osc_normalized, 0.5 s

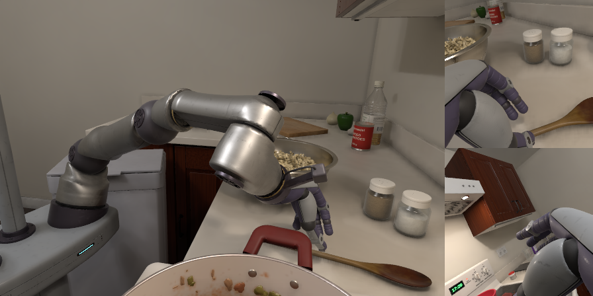R 301 -215 313, 97 13 -21, 22 -86 46, 106, tips 16 -12 136, 28 115 137, 6 116 138, -18 116 134. L 710 157 36, 44 12 -89, 6 -99 -10, 26, tips 16 -31 136, 24 -73 138, 6 -73 138, -11 -30 88. Camera 763 -342 342, -45 85 -29, 88 47 2

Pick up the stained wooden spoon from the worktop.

[0.000, 0.000, 0.000, 0.000, 0.000, 0.000, -1.00, 0.000, 0.000, 0.000, 0.000, 0.000, 0.000, 0.000, 0.000, 0.000, 0.000, 0.000, 0.000, 0.005, 0.007, -0.016, 0.000, 0.000, 0.000, 0.51, 0.000, 0.000, 0.000, 0.000, 0.000, 0.000, 0.000, 0.000, 0.000, 0.000, 0.000, 0.000]
